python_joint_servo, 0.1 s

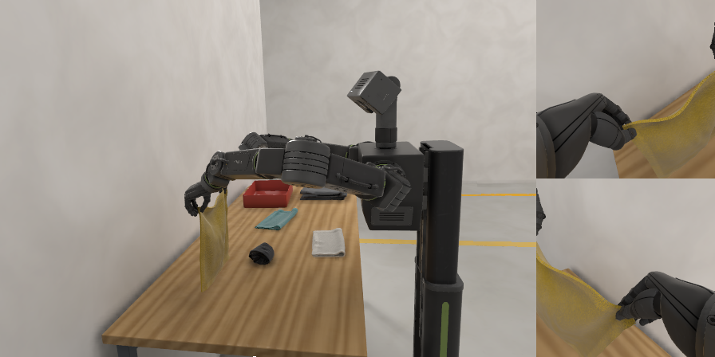R joints 95 36 -81 99 62 -65 63, 607 -57 337, 13 23 -96, 98 14 17, 0, tips 11 33 106, 16 45 106, 3 43 108, -11 39 102, -23 40 92. L joints 125 50 -123 101 86 -36 55, 606 176 337, 13 -30 -95, -98 11 -17, 0, tips 16 -35 103, 17 -50 106, 3 -47 104, -10 -43 102, -23 -44 92. Torso joints 748. Base. Camera 182 1235 676, 19 -96 -22, -98 -18 -6
right.servo_j([1.651, 0.625, -1.420, 1.720, 1.080, -1.142, 1.097])
right.gripper.move(0.000)
right.move_thumb(0.011, 0.033, 0.106)
right.move_index(0.016, 0.045, 0.106)
right.move_middle(0.003, 0.043, 0.108)
right.move_ring(-0.011, 0.039, 0.102)
right.move_little(-0.023, 0.040, 0.092)
left.servo_j([2.183, 0.869, -2.149, 1.761, 1.501, -0.637, 0.953])
left.gripper.move(0.000)
left.move_thumb(0.016, -0.035, 0.103)
left.move_index(0.017, -0.050, 0.106)
left.move_middle(0.003, -0.047, 0.104)
left.move_ring(-0.010, -0.043, 0.102)
left.move_little(-0.023, -0.044, 0.092)
torso.move(0.748)
base.move(0.000, 0.000, 0.000)

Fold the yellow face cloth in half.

right.move_thumb(0.014, 0.056, 0.098)
right.move_index(0.016, 0.032, 0.102)
right.move_middle(0.004, 0.033, 0.103)
left.move_thumb(0.014, -0.045, 0.099)
left.move_index(0.017, -0.041, 0.102)
left.move_middle(0.003, -0.045, 0.103)
